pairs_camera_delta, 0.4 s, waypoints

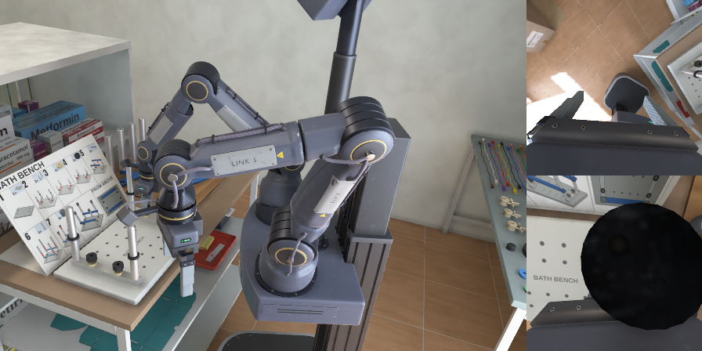R -404 107 1463, -20 85 48, 16 -46 87, 29. L -164 177 811, -8 88 47, -44 -46 77, 110. Base. Camera 1618, 8 -88 -47

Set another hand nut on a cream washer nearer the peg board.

R: position x=-1 y=+7 z=+4 grip=-28 | L: position x=+0 y=+0 z=+1 rotation rx=+0.1 ry=+0.7 rz=+0.1 | base forward=+0 left=+0 turn_left=+0.0
